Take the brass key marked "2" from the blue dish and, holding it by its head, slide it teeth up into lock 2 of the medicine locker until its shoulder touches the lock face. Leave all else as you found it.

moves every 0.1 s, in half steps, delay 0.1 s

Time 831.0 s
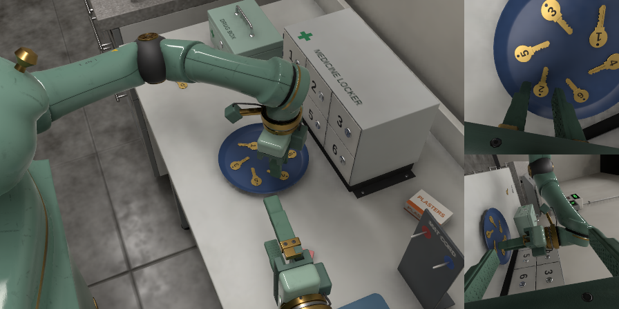C551 R508660348475500597500400500110e496675228 L517697397500600500541500591027e458658436

L502522499e500520493
L498514501500498500500e498514497
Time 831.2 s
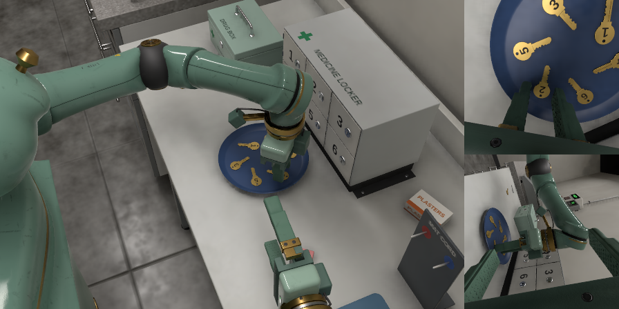C551 R508660348475500597500400500110e496675228 L518699397500600500541500591027e458660435

L497510500
hold
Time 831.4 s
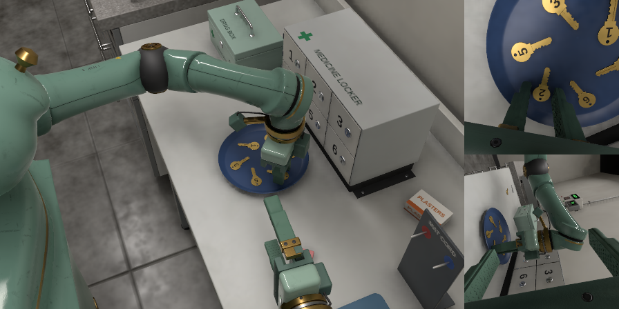C551 R508660348475500597500400500110e496675228 L518701397500600500540500592027e458662435

L500502500500500500473
hold
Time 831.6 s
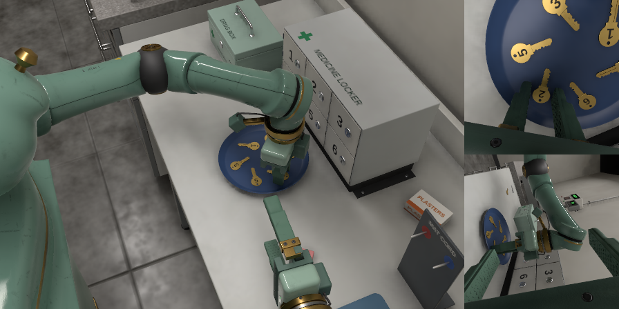C551 R508660348475500597500400500110e496675228 L518701397500600500540500592027e458662435

hold
hold
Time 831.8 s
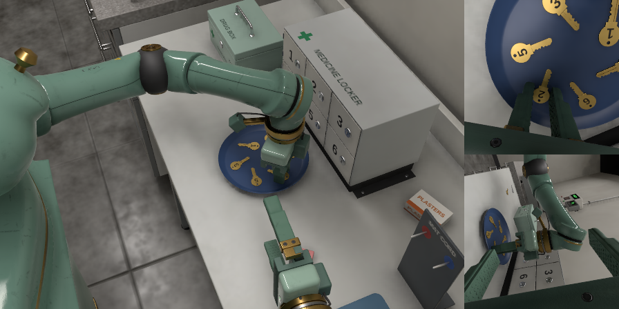C551 R508660348475500597500400500110e496675228 L518701397500600500540500592020e458662435

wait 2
R500500500500498500490 L487478492500514500500
R500500500500498500479 L477456484500532500500
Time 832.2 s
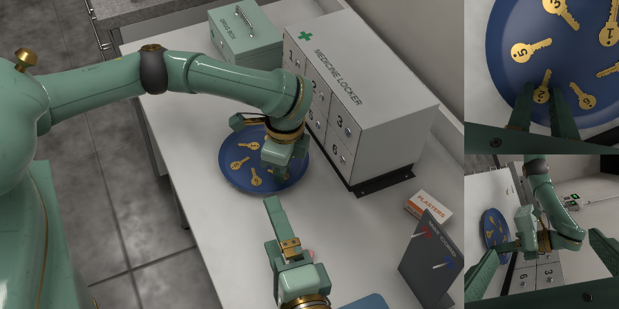C551 R508660348474500597500400500110e496675228 L517701397500600500541500591020e458662435

L484440487500560500500
R497498500500502500490 L498438490501586502500
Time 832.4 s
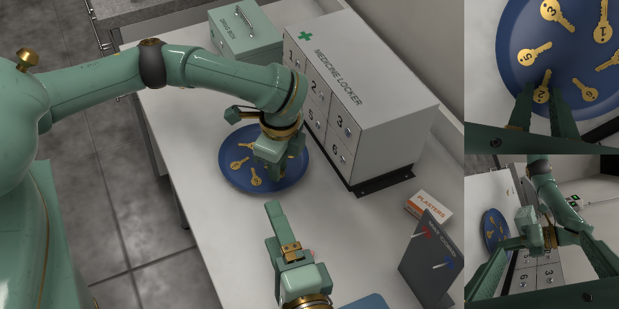C551 R508660348474500596500400500089e496675229 L515695395500600500555500583020e458659436

L502446489501598502500e515470490
R499500498500500500490 L501456487500598500500e511466495
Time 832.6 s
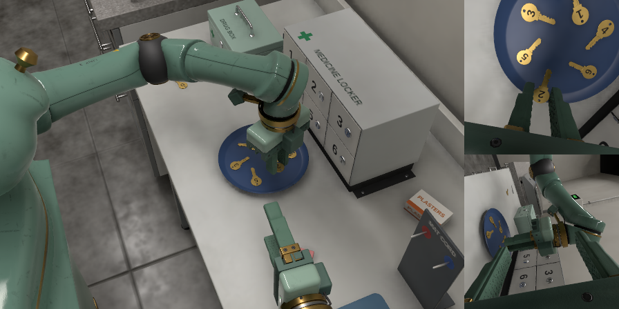C551 R508660348475500597500400500079e496675228 L515688394500600500581500559020e459656435

L497462485500600500500e508462497
R498498501500500500489 L496466483500600500500e507466495
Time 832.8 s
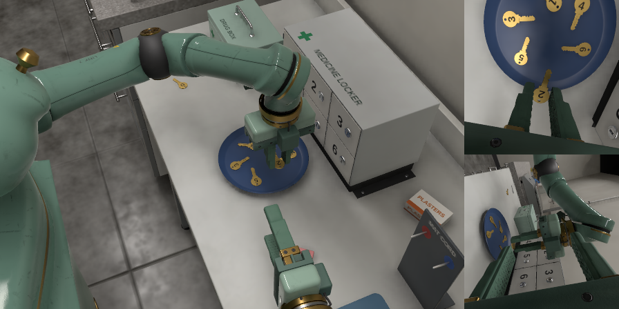C551 R508660348474500597500400500069e496675228 L515684393500600500597500525020e460652435

L492470481500598500500e505472497
R499498498500500500490 L488472479500598500500e503472498
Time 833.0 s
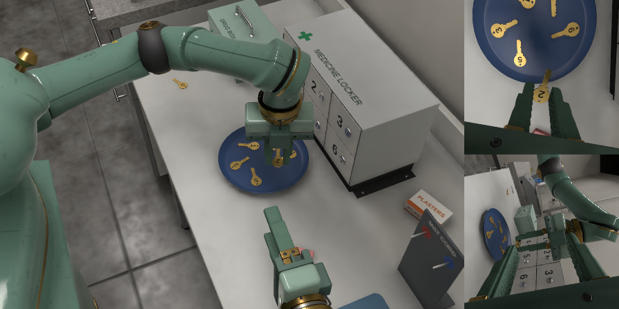C551 R508660348474500597500400500058e496675228 L515681391500600500599500488020e461648434

L487472478500600500500e505474497
R497500500500500500490 L484474474498600501500e505478494
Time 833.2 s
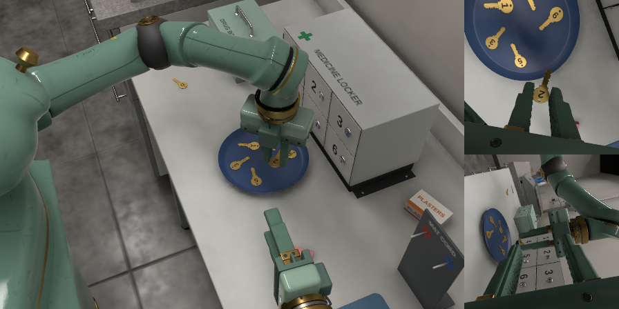C551 R508660348474500597500400500048e496675228 L513678388500600501588500452020e461645434

L486478473498598501500e508478490
R500498500 L488476472500598500500e506476491
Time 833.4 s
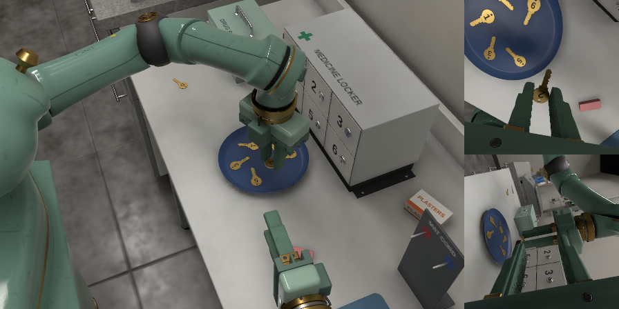C551 R508660348474500597500400500038e496675228 L512675385500600500564500423020e462643434

L487478470500600500500e506476491
L487480468500598500500e508480487
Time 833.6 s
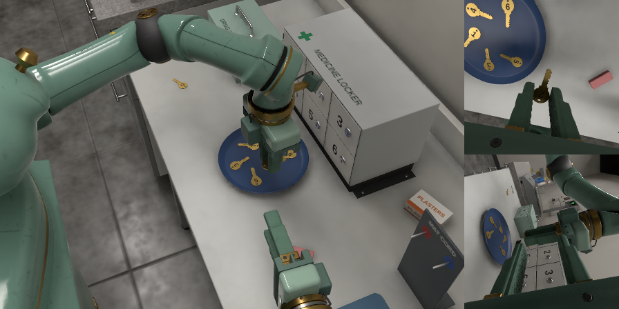C551 R508660348474500597500400500038e496675228 L510673382500600500531500405020e462640433

L488480465500600500500e509480484
R497500500500500500497 L488478462500600500500e511482480
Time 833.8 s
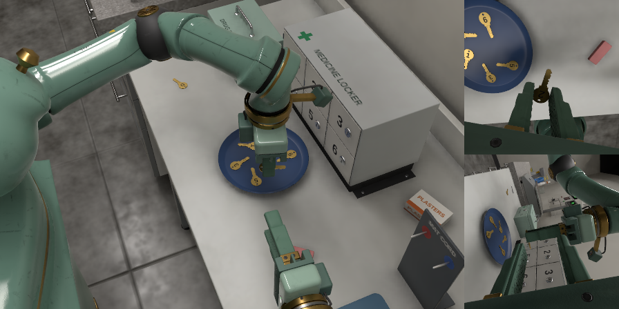C551 R508660348474500597500400500038e496675228 L509670378500600500484500401020e464637430

L489478459498598501500e513482476
L490478454498598501500e515480472
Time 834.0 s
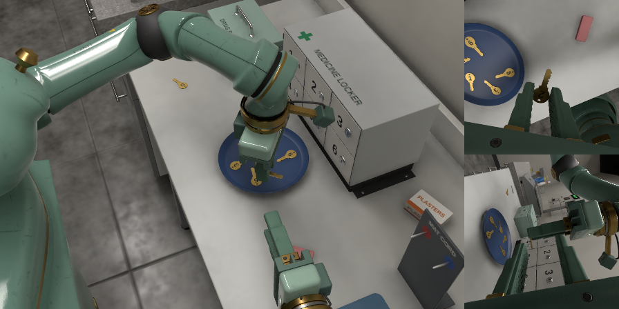C551 R508660348474500597501400500035e496675228 L508668373500600500449500414020e465635428

L491474445500596500500e516474464
L491468435500590500500e520472452
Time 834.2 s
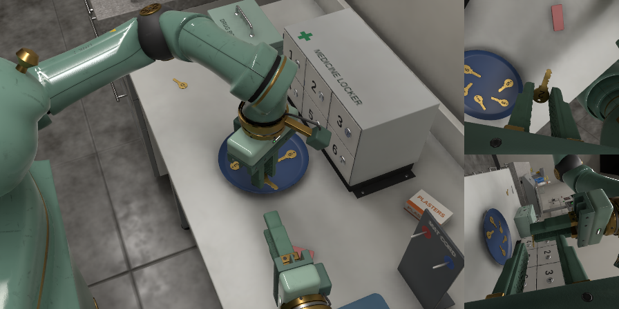C551 R508660348474500597501400500035e496675228 L507665367500600500422500438020e467632424

L495472440500564500500e517472454
L495480455500534500500
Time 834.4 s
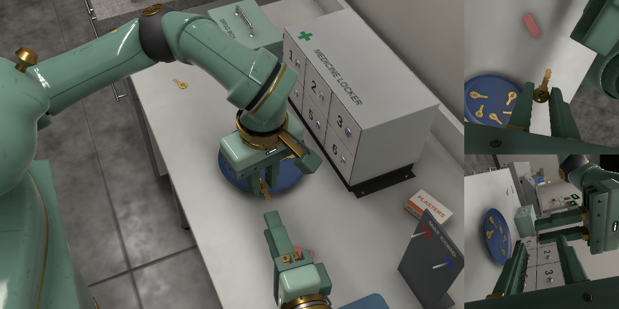C551 R508660348474500597500400500035e496675228 L506662362500600500410500457020e468630421

L498488477
hold
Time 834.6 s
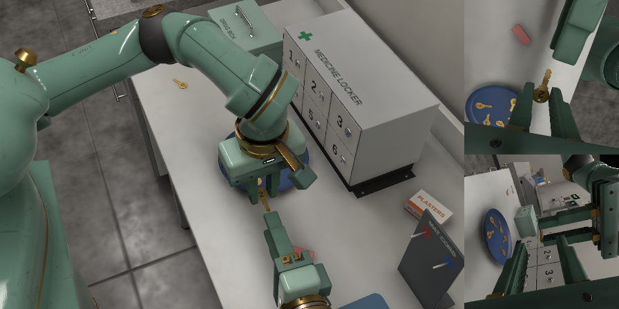C551 R508660348474500597501400500035e496675228 L506661357500600501406500466020e469628416

hold
L498500501500502500500
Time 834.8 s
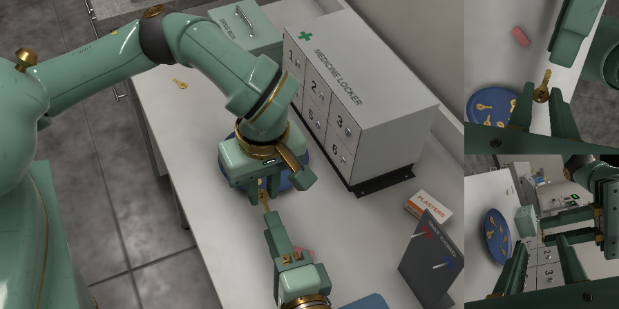C551 R508660348474500597501400500035e496675228 L506660357500600500406500466020e469628416

hold
hold
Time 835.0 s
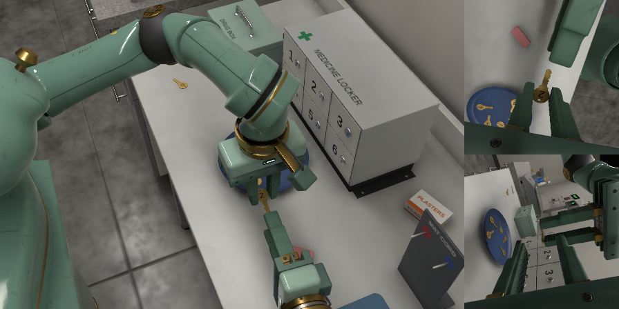C551 R508660348474500597501400500035e496675228 L506661358500600500406500467020e469628416

R497496510502500499495
R495496521502498499486
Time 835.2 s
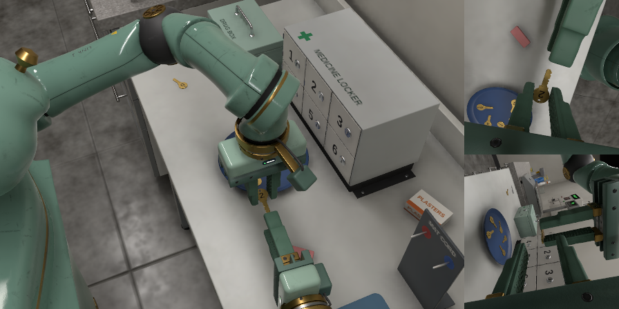C551 R508660348474500597500400500035e496675228 L506661358500600500406500467020e469628416

R494498526
R491498526500500500493
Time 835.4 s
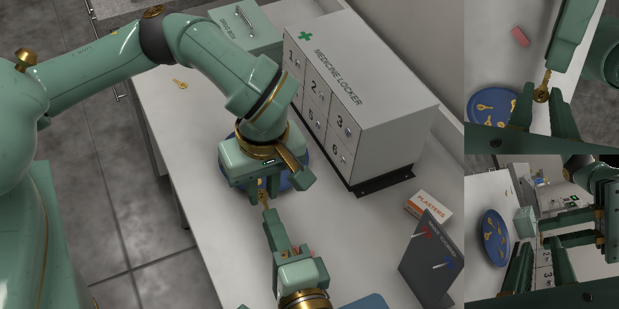C551 R508660351473499596500400499021e497676230 L506661358500600500406500466020e469628416

R493498517
R497498510
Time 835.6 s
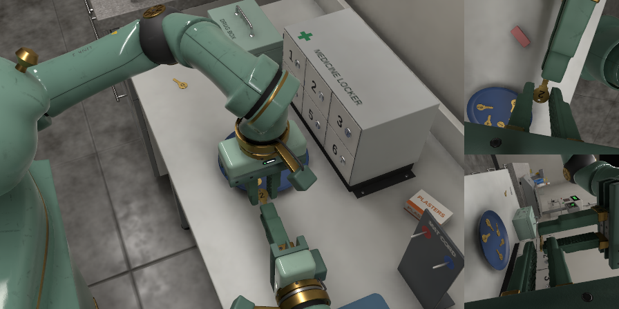C551 R507660353474499596500400499014e498676233 L506661358500600500406500466020e469628416

hold
R498500501500500500486
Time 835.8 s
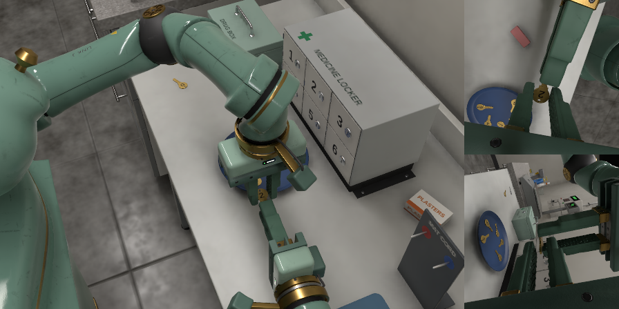C551 R507660354474499596500400499014e499677234 L506661358500600500406500466020e469628416

hold
L499498498500500500518
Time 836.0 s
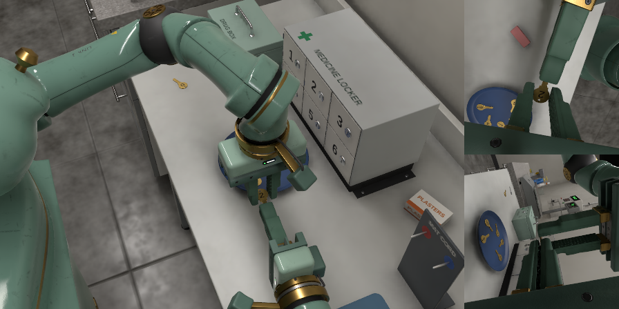C551 R507660354474499596500400499001e499677234 L506661358500600500406500466020e469628416

hold
hold
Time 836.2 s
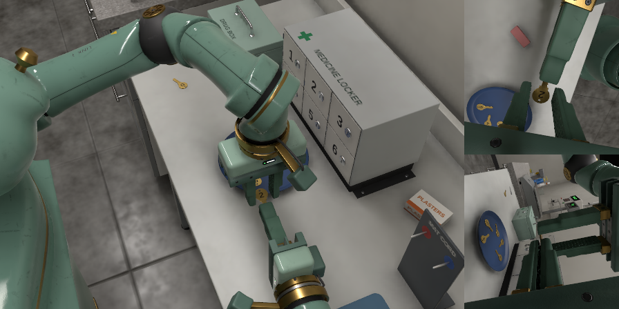C551 R507660354474499596500400499001e499677234 L506660357500600500406500466038e469628416

hold
R500498500498500501500 L498500501499500498500
R500498500489496520500 L498500501491496494500
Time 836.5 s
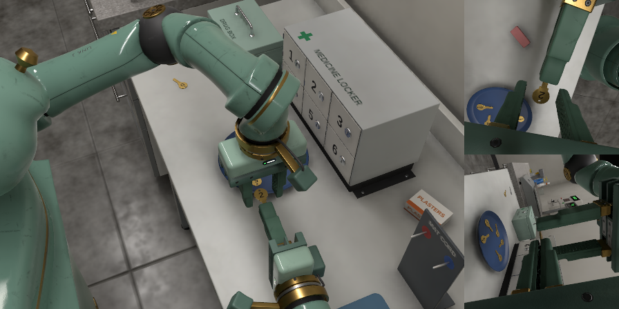C551 R507660354474499596500400500001e499676234 L506660357500600500406500466038e469628416

R500498500480492541500 L498498501480490489500
R503498500467486565500 L498498504470484485500
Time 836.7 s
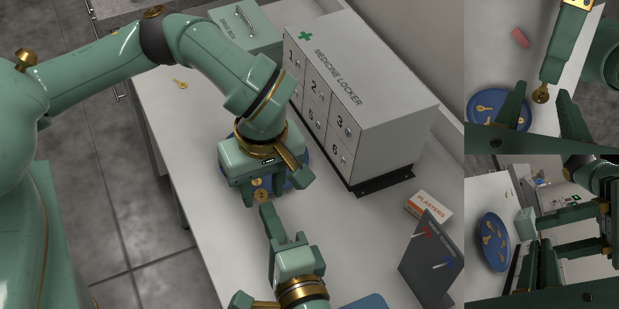C551 R507660354472501596506400503001e500675234 L506661357502600498406501465038e469629418

R503496500458480583500e534460520 L498500504462480478500
R504496502454480591500 L498500504458480475500
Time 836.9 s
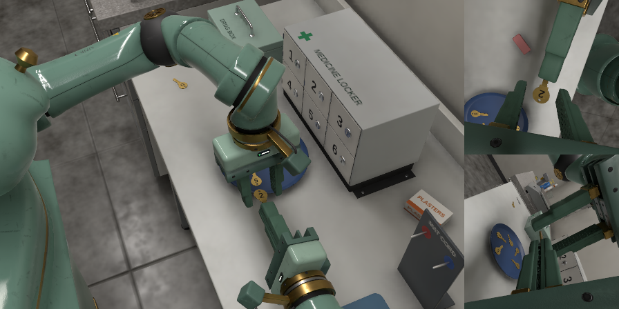C551 R507660354467505594529405515001e502672235 L506660358508599487408502460038e468634423

R504498502452480592500 L498500504457480477500
R502500503454478591500 L497500502458478478500
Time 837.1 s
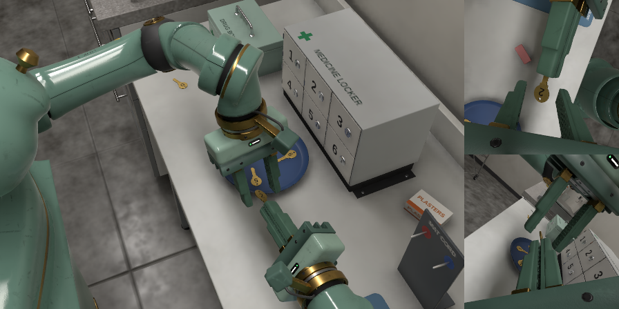C551 R508659354457508590556425534001e506668238 L506660358519594473412504452038e465644429

R501500502456480587500 L497502502460480477500
R501500502463484572500 L498502501467484481500
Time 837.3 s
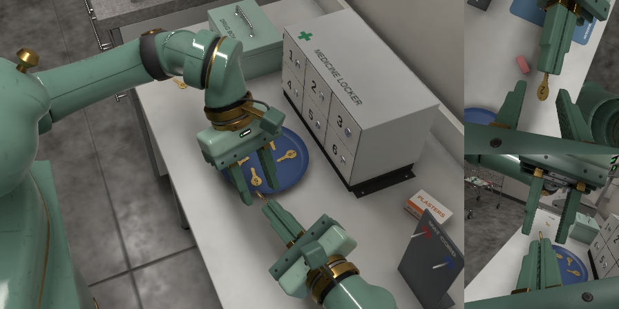C551 R508659355446507584574456551001e509667242 L506660358529587460417503445038e461653434

R501500502473488553500e509492520 L498500501476488487500
R500500500487494526500 L499500498488494494500
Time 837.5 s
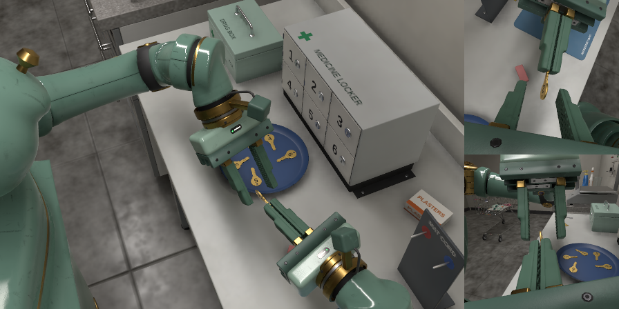C551 R508660355439503580579486560001e510667245 L506661359539578451421501439038e457662436

R499498498 L497500500496498498500
hold
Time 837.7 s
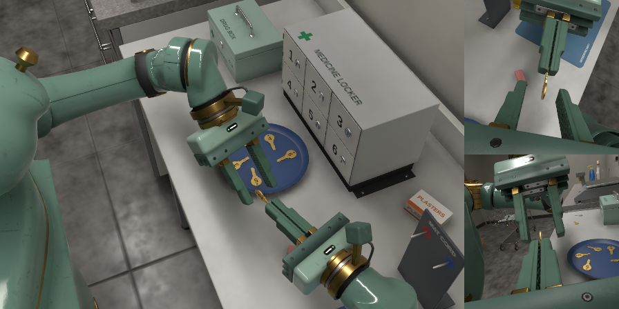C551 R509659355437500578578499563001e511666247 L506661359542575448422500437038e455666436

hold
L499504496500502500488
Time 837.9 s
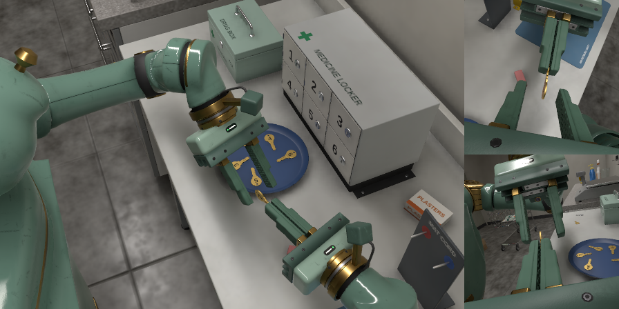C551 R509659355437500578578499563001e511666247 L506661359542574448423500437038e455666436

R498500501500500500500 L497506492500502500478
hold
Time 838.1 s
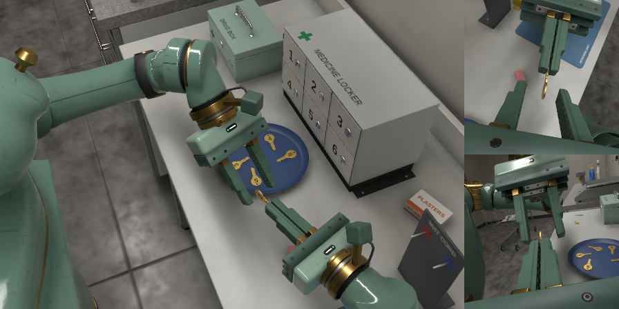C551 R508659355437500578578499563001e511666247 L506661359542574448422500437037e455666436

L499500498500500500485
R499498498 L499500498
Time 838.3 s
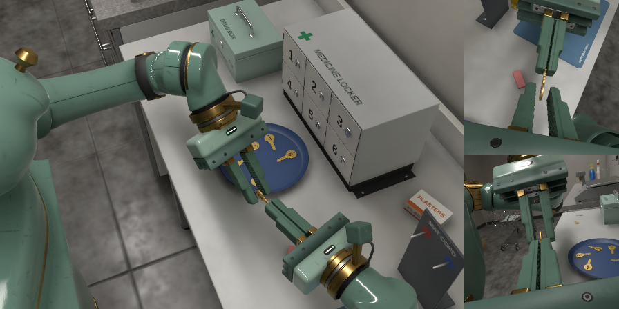C551 R509660355437500578578500563001e511666247 L505662358542574448422500437016e455667436

R499498498500500500529
hold
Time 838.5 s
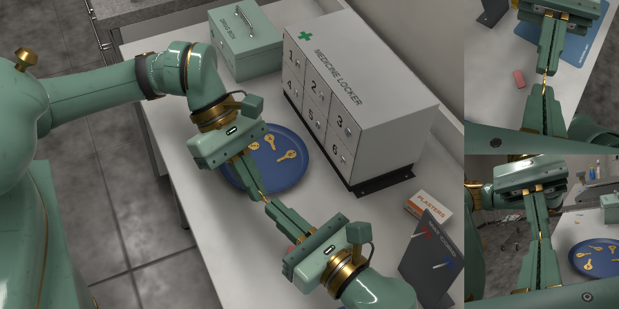C551 R508660355437500578578500563001e511666247 L505662358542574448422500437002e455667436

hold
hold
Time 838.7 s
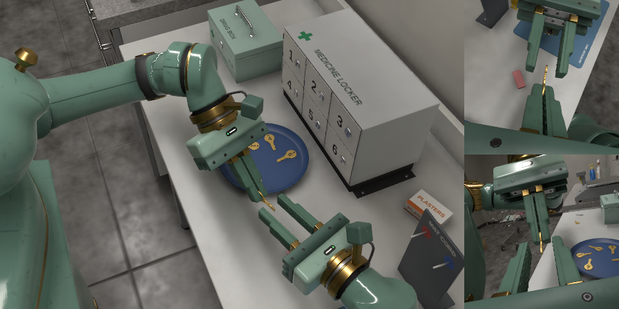C551 R508660355437500578578500563030e511666247 L505662358542574448422500437002e455667436

R500500497 L498498504500498500500
R513500484 L495498521500488500500
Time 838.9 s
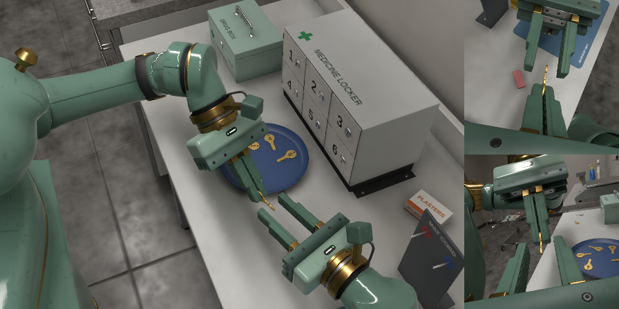C551 R508659355437500578578500563030e511666247 L505662358542574448422500437002e455667436

R527498469500502500500 L495500542500474500500
R535500466500510500500 L498500560500460500500
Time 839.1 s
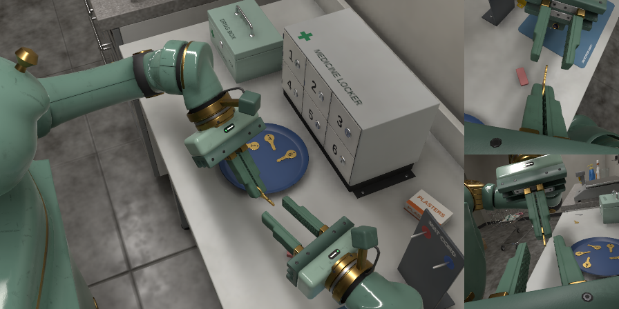C551 R511660353437500578578500563030e511665246 L505662361545574451426500432002e454666437

R540504474500522500500 L502502572502452499500e468486537
R534506500500534500500 L509502579502448499500
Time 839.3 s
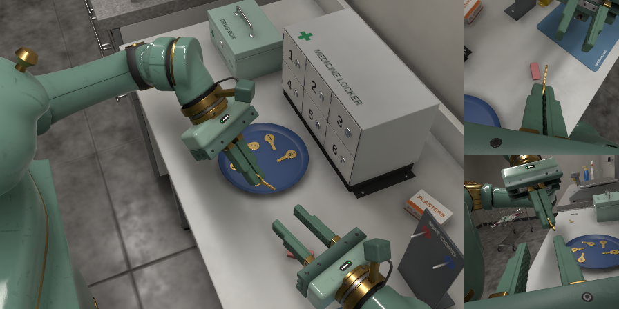C551 R516660349444500583583500556030e509665241 L505662371555574461442500418002e448665444

R522508528500542500500 L514502583500446500500
R511508551500548500500 L519502587500446500500
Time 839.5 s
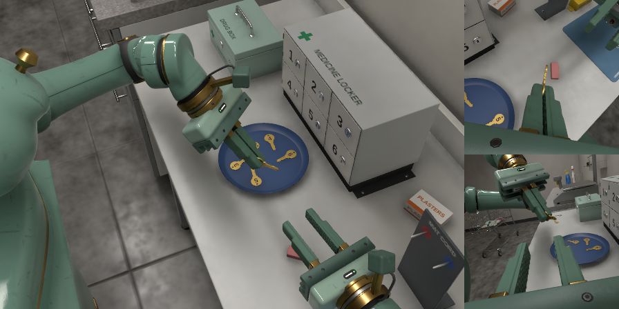C551 R519661351457500590590500543030e507666238 L507662380562574473460500408002e445663448

R505510563500554500500 L524502586500446500500
R503510567500556500500 L530504584503446500500
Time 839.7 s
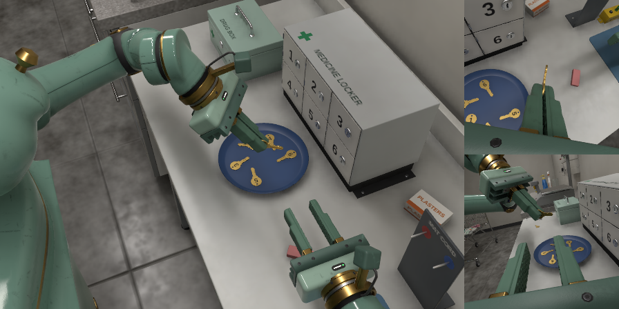C551 R520662356470501596596500530030e506667237 L509663387565574482475499403002e443661449

R501508565502556499500 L533502582503444500500
R500504563504552499500 L539500577500446500500e509482499
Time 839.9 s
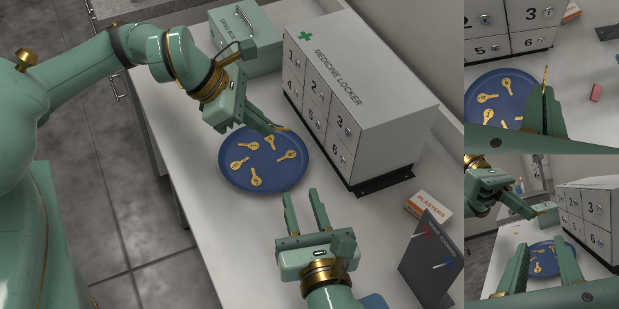C551 R520664364491501600600500509030e506667238 L512663396567574497495500400002e441659451

R498502557504550502500e545432557 L542500571500448500500e516486491
R501506543500540500500e534452559 L539502553502460499500
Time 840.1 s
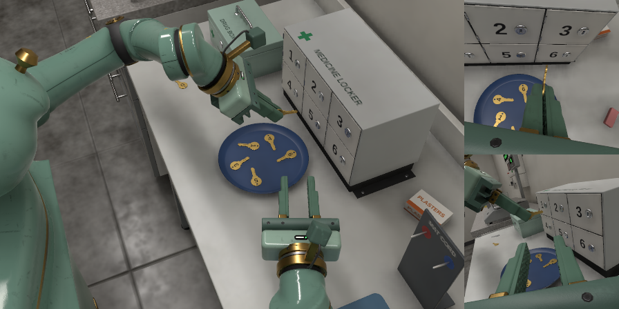C551 R520664371510499600600500490030e510661242 L517663404566575510515499401002e442657451

R501510529497530500500e523478550 L531500534502474499500
Re511492529 L517498517502486499500
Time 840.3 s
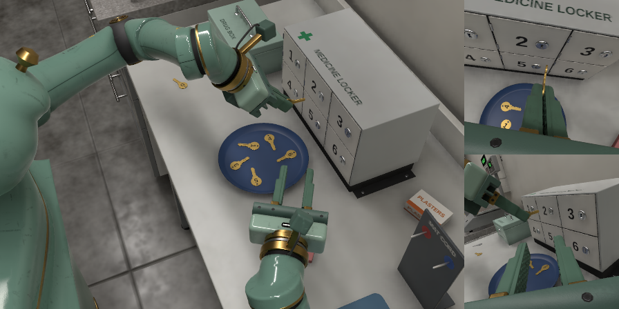C551 R521665375523499597597500477030e514655248 L521664410564574519529500404002e444655450

R498500504500506500500
L500498497
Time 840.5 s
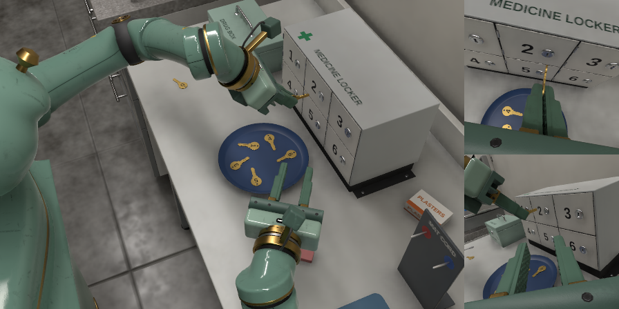C551 R521665376527500596596500473030e515655251 L523664411563574522533500405002e445655449

hold
L499502498
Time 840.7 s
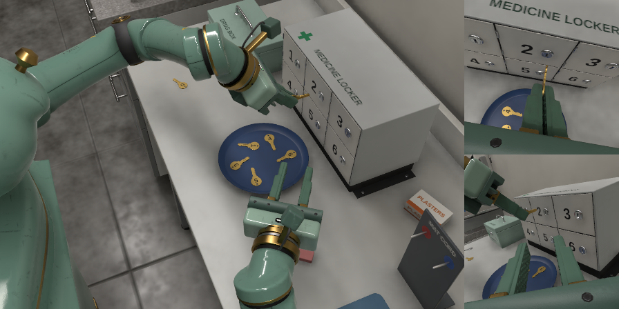C551 R521665376528499596596500472030e515655251 L523664411563574522532500405002e445655449

L504506499498500501500
L510512500498498501500
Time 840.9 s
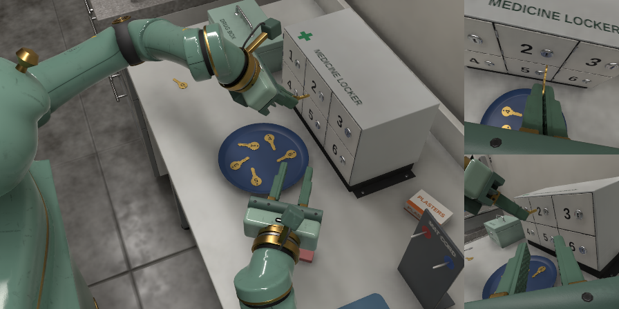C551 R521665376528500596596500472030e515655251 L523664411563574522532500405002e446655449

L511514502498496501500
L511514502500496500500
